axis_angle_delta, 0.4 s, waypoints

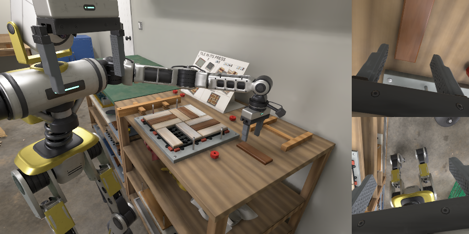R 395 -87 1257, 0 0 -100, 0 -100 0, 110. L 560 456 922, 0 0 -100, -37 -93 1, 64. Base. Camera 718 -288 1364, -51 72 -46, 81 58 2

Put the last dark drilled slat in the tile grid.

right position: 0.0 0.0 0.0
left position: 0.0 0.2 -0.6; rotation: 0.20 -0.55 -0.81 0.6
base: 0.0 0.0 0.0
